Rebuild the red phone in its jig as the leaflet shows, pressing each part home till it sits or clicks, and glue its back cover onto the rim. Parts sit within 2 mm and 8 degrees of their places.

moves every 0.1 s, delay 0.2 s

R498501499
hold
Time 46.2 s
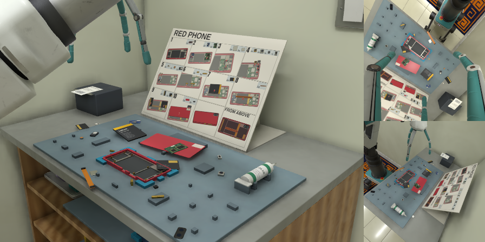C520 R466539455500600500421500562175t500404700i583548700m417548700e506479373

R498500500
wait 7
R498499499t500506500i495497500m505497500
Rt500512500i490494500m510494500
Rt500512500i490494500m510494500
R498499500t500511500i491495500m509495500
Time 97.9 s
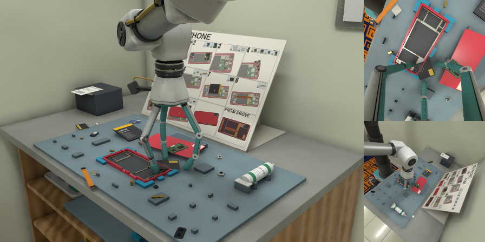C520 R495598439498600498571503571064t500461699i534520699m467519699e512492356

Rm498507503
hold
hold
hold
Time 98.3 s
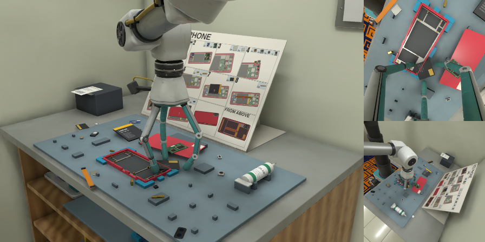C520 R495597439498600498571503570064t500461700i534519700m467519700e512492356

Ri497500501m498508502
hold
hold
hold
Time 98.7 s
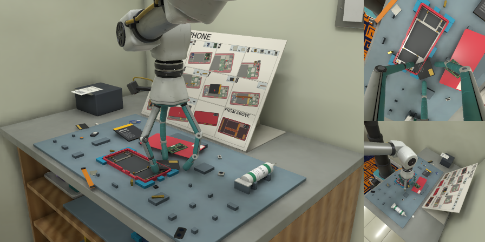C520 R495597439498600498571503570064t500461699i534519700m467519700e512492356

Ri496499501m499508502
hold
hold
hold
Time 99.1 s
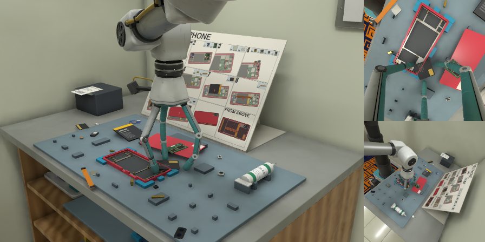C520 R495597439498600498571503570064t500461699i534519700m467519700e512492356

Ri495499501
hold
hold
Rm500508502
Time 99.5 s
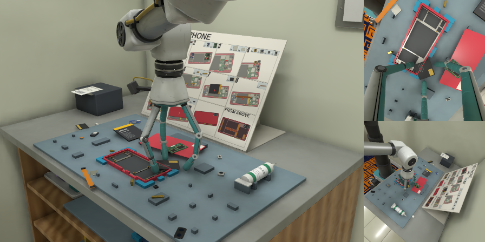C520 R495597439498600498571503570064t500461699i534519700m467519700e512492356

Ri494498501
hold
hold
hold
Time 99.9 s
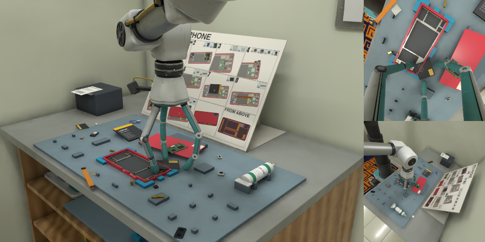C520 R495597439498600498571503570064t500461699i534519700m467519700e512492356

Ri493498501
hold
Rm501508501
hold
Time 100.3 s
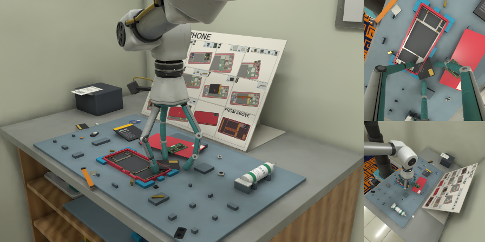C520 R495597439498600498571503570064t500461700i534519700m467519700e512492356

hold
Rt500521496i492497501
hold
hold
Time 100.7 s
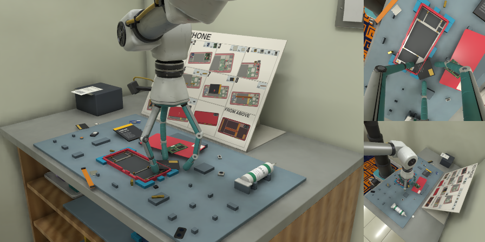C520 R495597439498600498571503570064t500461699i534519700m467519699e512492356

Rm502507502
Ri492497500
Ri491497500
hold
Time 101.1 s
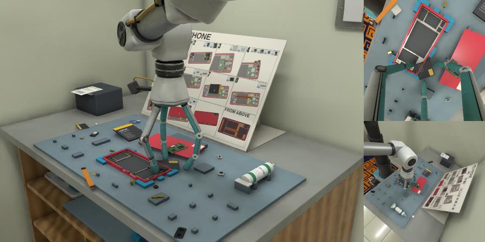C520 R495597439498600498571503570064t500461699i534519700m467519699e512492356

hold
Rm503508502
Ri491496500
Ri490496500
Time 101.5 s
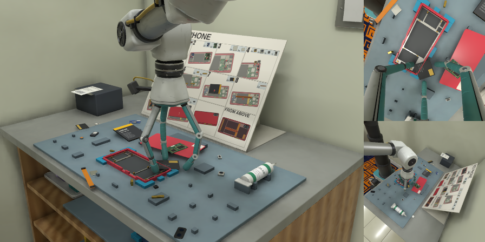C520 R495598439498600498571503570064t500461699i533519699m467519699e512492356

hold
hold
hold
hold
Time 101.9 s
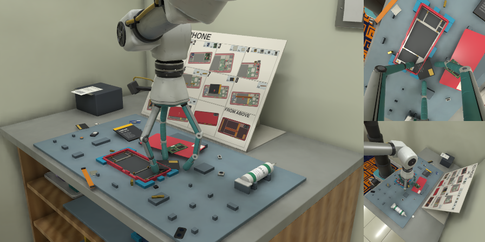C520 R495597439498600498571503570064t500461699i534519699m467519699e512492356

Ri489496500m504508502
hold
hold
hold
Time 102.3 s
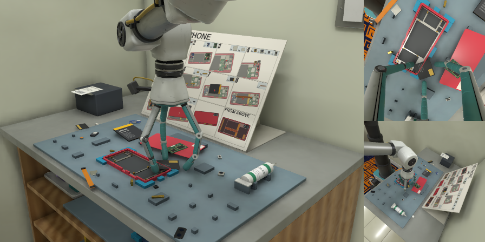C520 R495597439498600498571503570064t500461699i534519699m467519699e512492356

Ri488496500
Rm504508501
hold
hold
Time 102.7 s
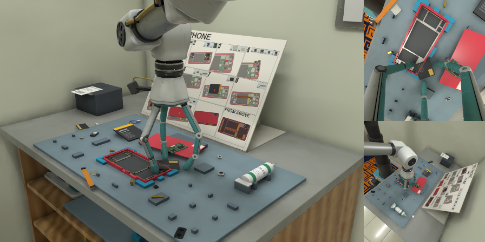C520 R495597439498600498571503570064t500461699i534519700m467519700e512492356

Ri488495499m505508501
Ri487495499
hold
hold
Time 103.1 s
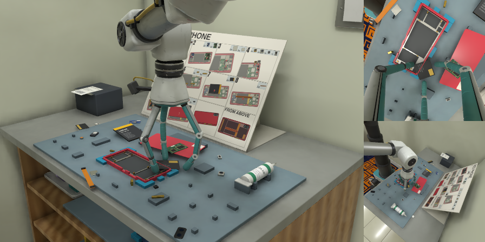C520 R495598439498600498571503570064t500461699i533519699m467519699e512492356

hold
hold
Ri486495499
Rm506508501
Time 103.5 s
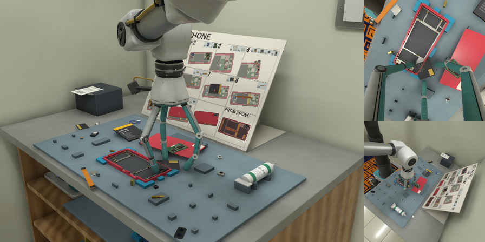C520 R495598439498600498571503570064t500461699i533519699m467519699e512492356

hold
hold
Ri486494499
Ri485494499
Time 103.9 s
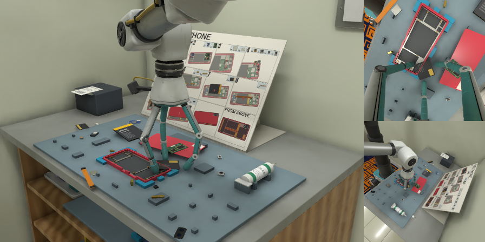C520 R495598439498600498571503570064t500461699i533519699m467519699e512492356

hold
Rm507508502
hold
hold
